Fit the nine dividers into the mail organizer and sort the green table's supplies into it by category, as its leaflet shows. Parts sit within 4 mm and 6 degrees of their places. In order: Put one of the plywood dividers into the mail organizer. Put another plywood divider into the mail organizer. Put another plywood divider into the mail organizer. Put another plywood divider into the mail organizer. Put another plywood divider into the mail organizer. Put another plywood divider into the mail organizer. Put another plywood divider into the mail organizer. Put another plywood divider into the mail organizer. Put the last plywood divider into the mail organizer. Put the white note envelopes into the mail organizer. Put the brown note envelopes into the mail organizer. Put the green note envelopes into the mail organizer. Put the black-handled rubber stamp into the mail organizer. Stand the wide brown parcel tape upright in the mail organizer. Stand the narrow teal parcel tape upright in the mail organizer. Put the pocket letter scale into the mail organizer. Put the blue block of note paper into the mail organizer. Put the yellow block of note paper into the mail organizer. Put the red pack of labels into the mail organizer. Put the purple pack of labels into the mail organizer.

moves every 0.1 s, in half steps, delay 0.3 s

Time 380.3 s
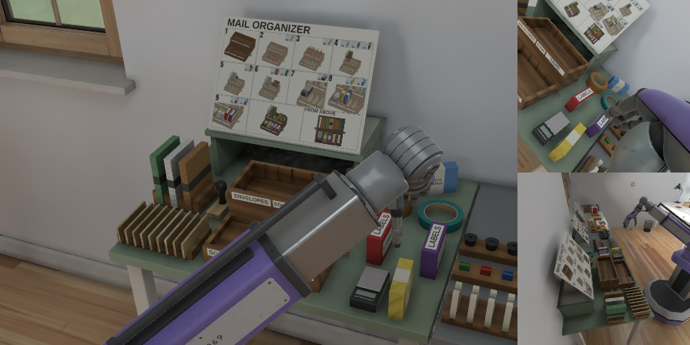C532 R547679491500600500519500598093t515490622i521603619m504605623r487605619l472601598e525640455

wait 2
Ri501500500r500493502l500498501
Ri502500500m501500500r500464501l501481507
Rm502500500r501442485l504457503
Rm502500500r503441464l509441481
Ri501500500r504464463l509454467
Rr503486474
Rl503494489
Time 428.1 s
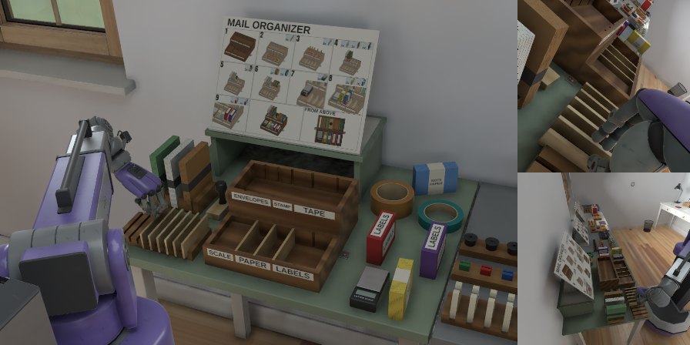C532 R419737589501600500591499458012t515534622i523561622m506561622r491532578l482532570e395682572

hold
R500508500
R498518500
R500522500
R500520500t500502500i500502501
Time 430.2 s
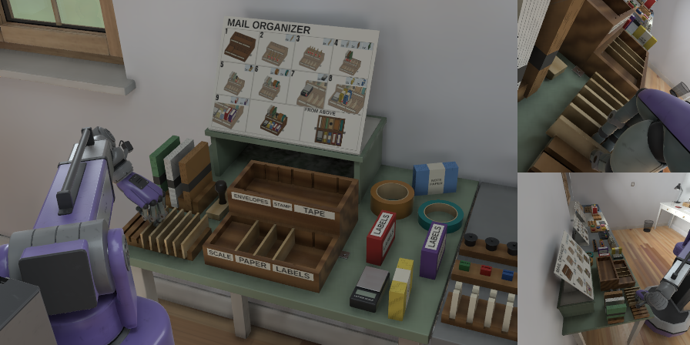C532 R419743588500600500591500459002t515540621i523557622m506557622r492530574l483531565e396687572

R502484498i500498500m499497499r500499496l501500497
R502466500502500500500t501507498r500499496l500500498
R502446504506500500500t501506498r500500496
R506430508510498499500l500501499
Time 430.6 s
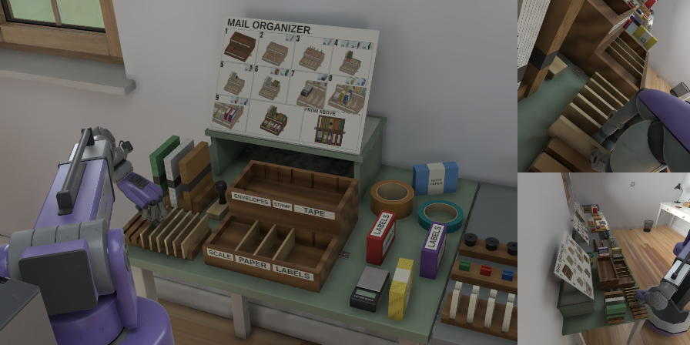C532 R419743588500600500591500459002t515540621i523557622m507557622r492529569l484530560e396686572

R520416503512494497500t500506498r500500497
R538408494510492495500r500500497
R560420471507492490500r500501498l501500501
R575444452503494488500
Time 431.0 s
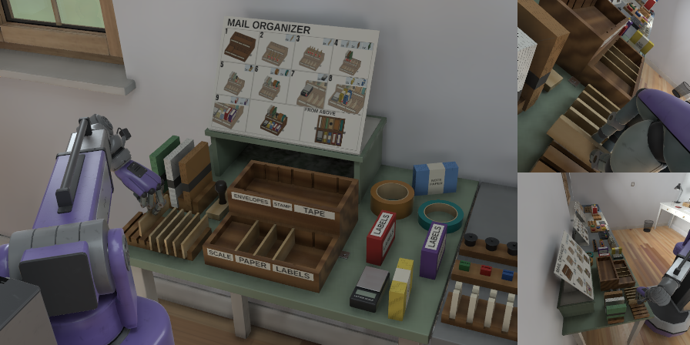C532 R419731590500600505592502460003t515540622i523558622m506557622r492529566l483531557e397674570

R583466438497496486500
R586484434493498486500
R590498435489500487500
R593506437487500487500
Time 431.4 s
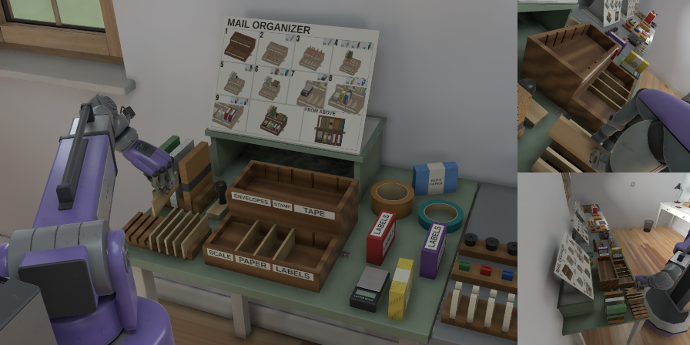C532 R433716583506599509594497465003t515540622i523558622m506557622r492529565l483531557e406665559

R595512443485500487500
R595516447485500487500
R599522453485498487500
R602522457485496487500
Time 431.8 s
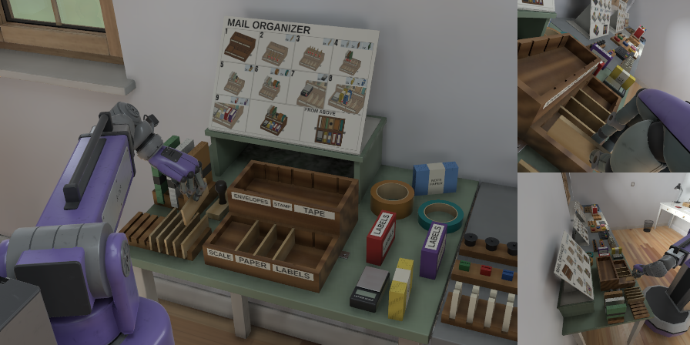C532 R452716570515599501593486466003t515540622i523558622m506557622r492529565l483531557e419668549

R604524465485494487500
R604526473485494489500
R605526480483494489500
R605526484483494489500
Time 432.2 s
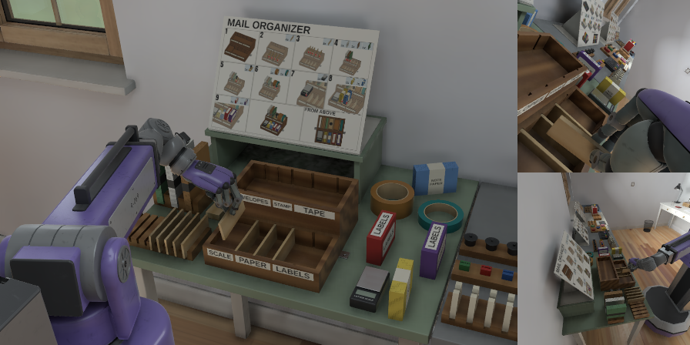C532 R473720560523597491592475470003t515540622i523557622m506557622r492529565l483531557e433675545

R593526489486498491500
R579526492490502495500
R554522495494504498500
R534518496
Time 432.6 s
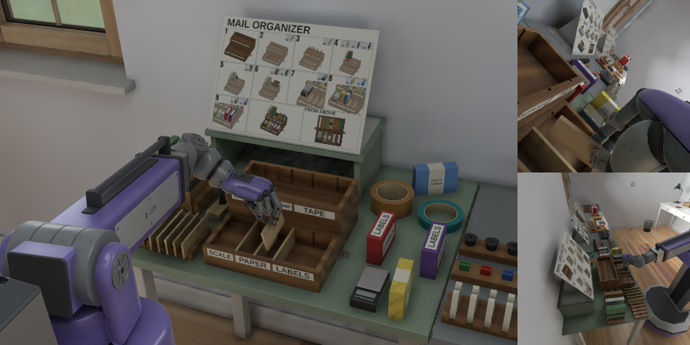C532 R495725556530593480591466478003t515540622i523557622m506557622r492529565l483531557e448683546

R516510499
R506506500t500505498l500500502
hold
R500500498
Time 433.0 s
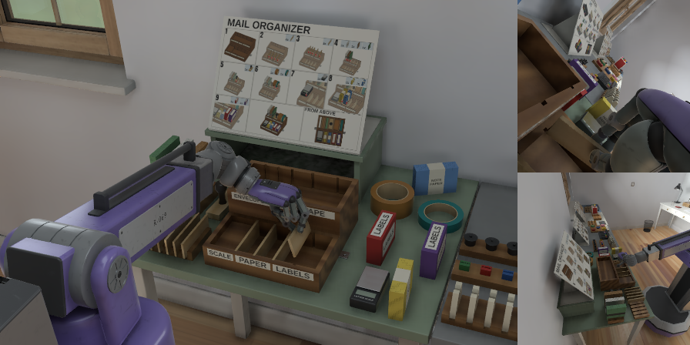C532 R505730555530592476591464477003t515540622i523557622m506557622r492529565l483531557e455687547

hold
hold
R500496498500504498500
R500494498502506496500
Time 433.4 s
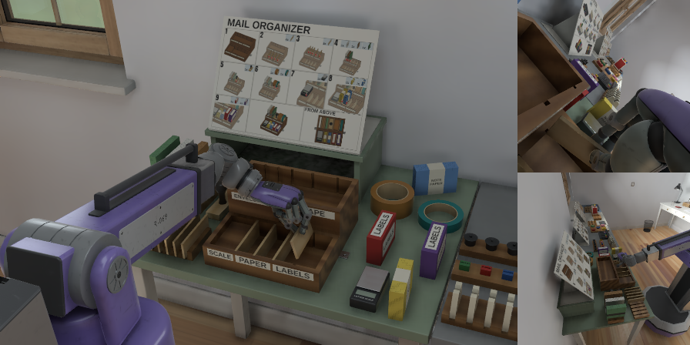C532 R505730555531592476590464477003t515539622i523557622m506557622r492529565l483531558e455687547

R500496500502506494500
R498498500502506494500
R498498500502506496500
R500498500502506496500
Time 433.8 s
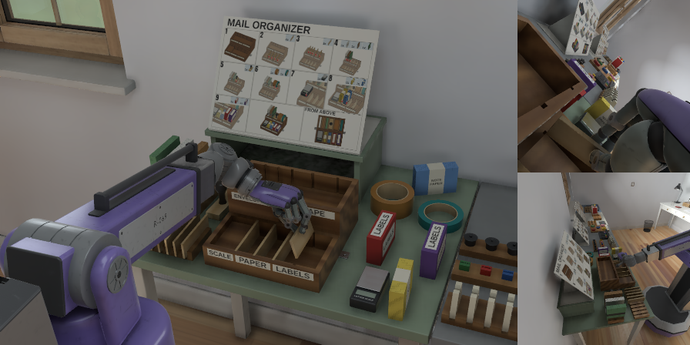C532 R505730555532592476589462474003t515539622i523557622m506557622r492529565l483531558e455687548

R500498500500506494500
R500500498500504494500
hold
R500500498
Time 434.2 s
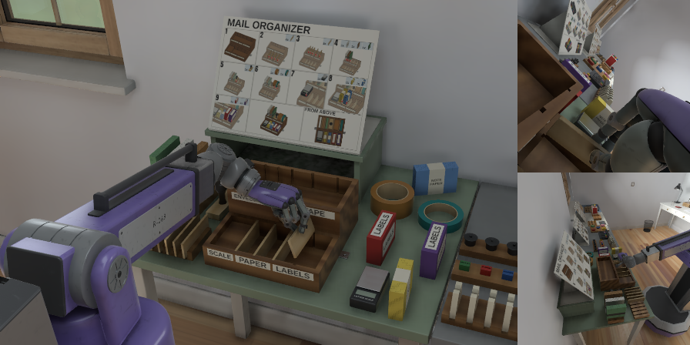C532 R505730555535591476586459469003t515539622i523557622m506557622r492529565l483531558e454688550

hold
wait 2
R500502498
R500506498502502500500
R500510498
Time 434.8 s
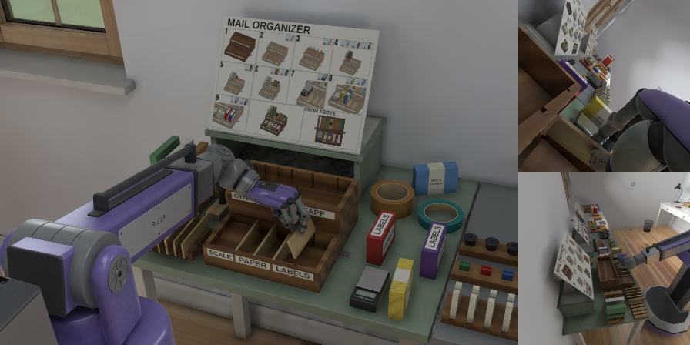C532 R505730555536590476585458469003t515539622i523557622m506557622r492529565l483531558e454689550

R500510498
R498508500500496500500
R496504502500492500500
hold
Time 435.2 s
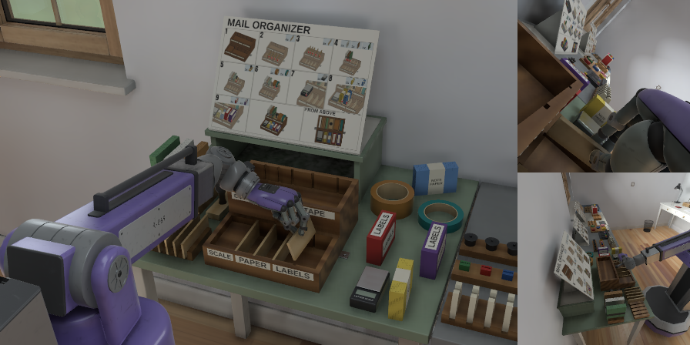C532 R505732555535590476585458468003t515539622i523557622m506557622r492529565l483531558e454691550

R502500498500500500500
hold
R502500498500502500500
hold
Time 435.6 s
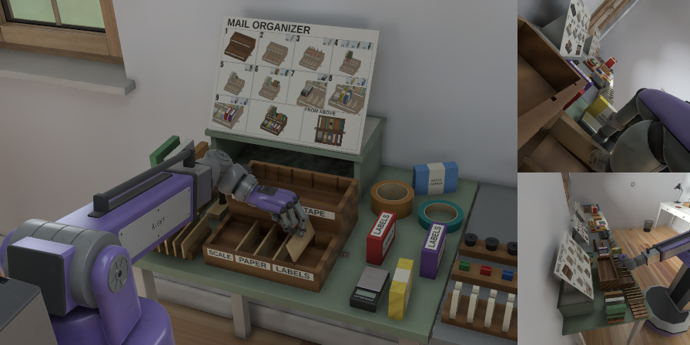C532 R505733556536590477586458470003t515539622i523557622m506557622r492529565l483531558e453691549

hold
R502500500502500500500
R502500500504500500500
R502502498506500500500
R500504496510500499500
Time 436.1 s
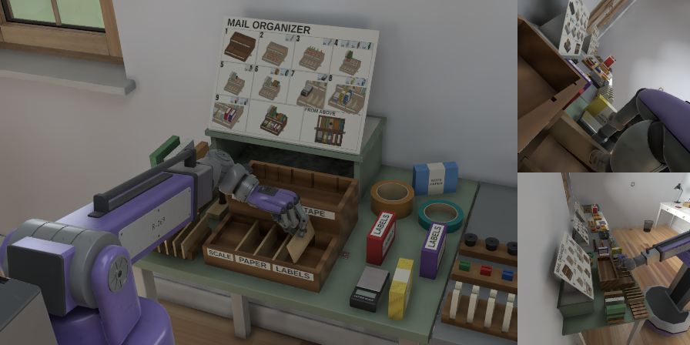C532 R505733556536590477585458470003t515539622i523557622m506557622r492529565l483531558e453691550

R498504496510502497500
R496504498506506496500
R498502500504508498500
R500502498504502498500
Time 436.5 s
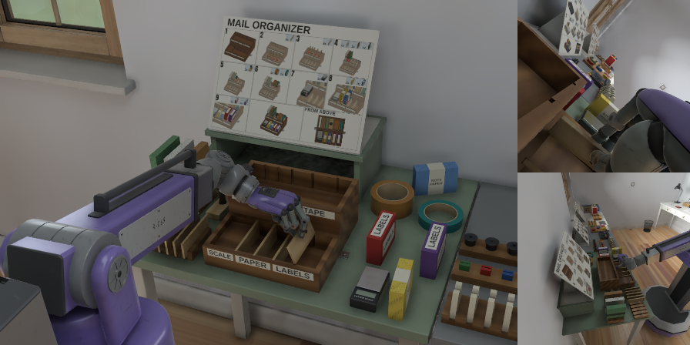C532 R505733556537591482585459467003t514539622i523557622m506557622r492529565l483531558e453692548

hold
hold
hold
R504498496506500508500
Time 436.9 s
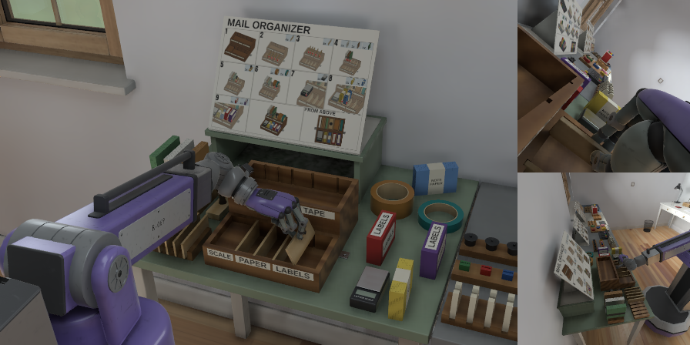C532 R504734555538591484583459463003t514539622i523557622m506557622r492529565l483531558e452692548

R508498494509500517500
R510496495509500521500
R510496495509500522500
R514498493511500527500
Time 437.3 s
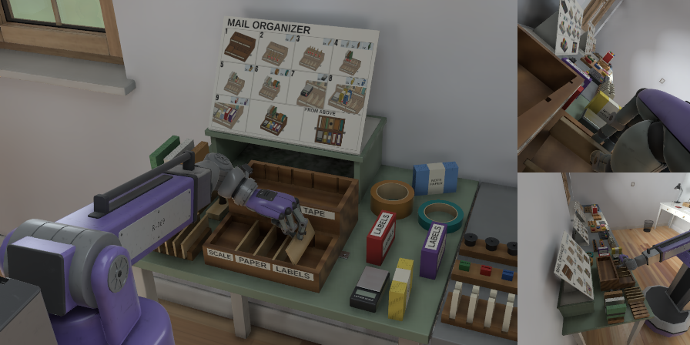C532 R505734555534593486585463462003t514539622i523557622m506557622r492529565l483531558e454690546

R515500491514500529500
R517504491514500531500
R514506493514500529500
R510514495509500519500
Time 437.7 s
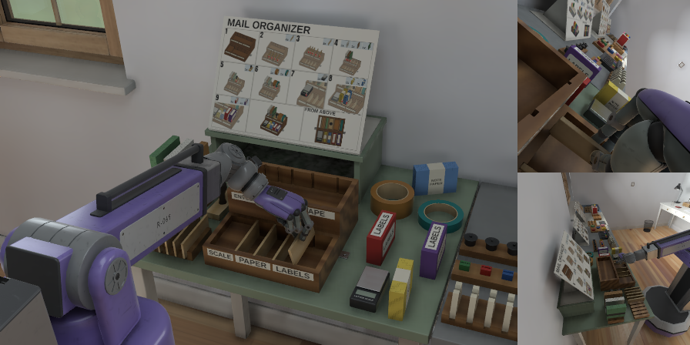C532 R506734554517598493590481460003t514539622i523557622m506557622r492529565l483531558e462683543

R504522496t502506498i500497499
R500528498
R500528500
R500526500
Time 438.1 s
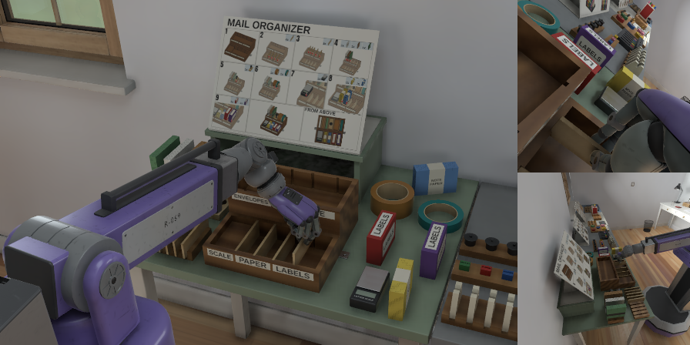C532 R508737553501600501591500460003t514539622i523557622m506557622r492529565l483531558e469682540

R500520498
R500510498
hold
R500500500
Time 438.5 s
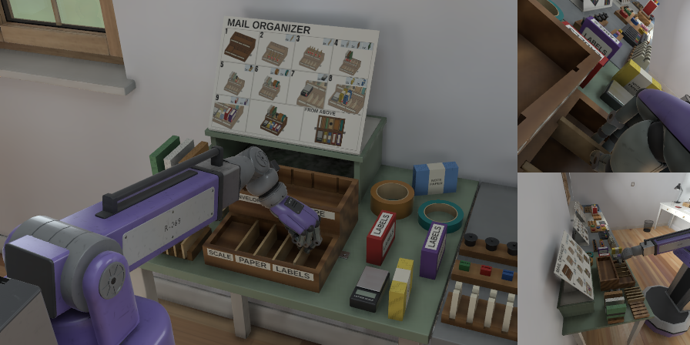C532 R508743554501600501591500460003t514539622i524557622m506557622r492529565l483531558e469687540

hold
hold
hold
R500498498t501503499i499498499m500498499r500500499l500500501
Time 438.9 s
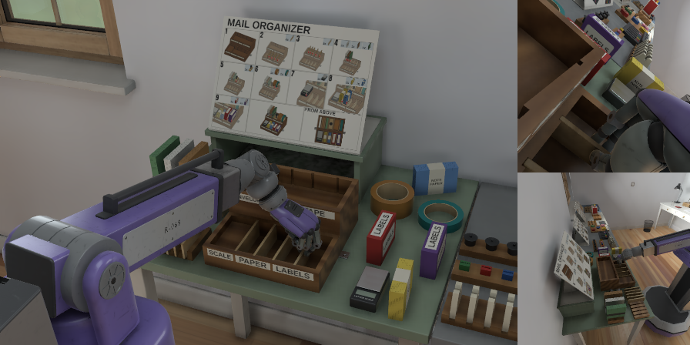C532 R508743554501600501591500460003t514539622i524557622m506557622r492529565l483531558e469687540

Rt500501500i500499500m500499500r500500499l500500499
Rt500499500i500501500m500501500r499500500l501500500
R502494500r499500500l501500500
R500482500t500499500i500502500m500502500r500500501
R496468500r501500500
R476454507t500499500l500500501
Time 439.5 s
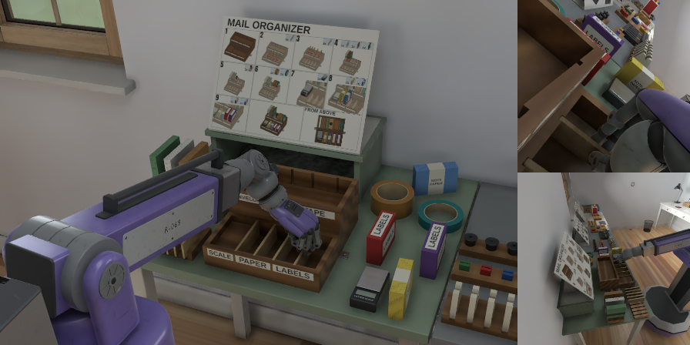C532 R508743554501600501591500460005t514538622i524558622m506558622r492529565l483531558e469686540

R451448517t500497500i500502501m500501500r499500503l500500502
R429454526t501497500i500503501m500502500l500501508
R412462533r499501509l500500506
R404472535l500500506
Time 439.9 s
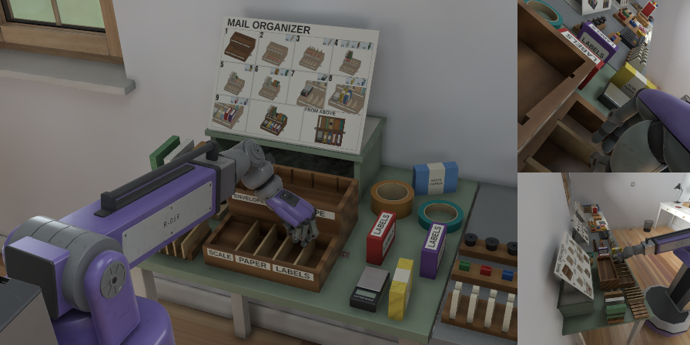C532 R503734556501600501591499460008t514536622i524560622m506559622r493529566l482531559e464679541

R402476537i500499500r499502506l500500505
R402484537l500502506
R402488539r500501502l500501502
R400492539500502502500l500501502
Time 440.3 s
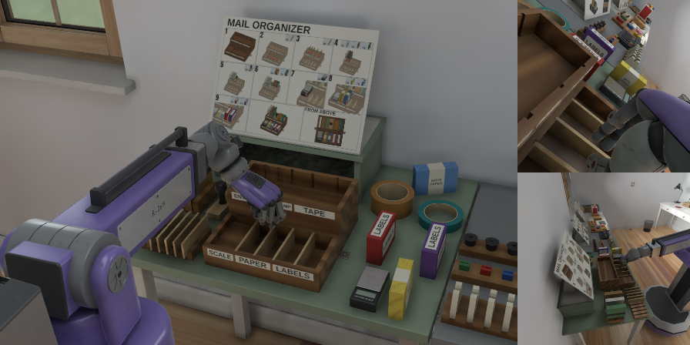C532 R483727563502600501591499460012t515535622i524562623m506561622r491531576l482531567e448674547

R400494539
R400500537l500501502
R402504537
R402510537500500504500
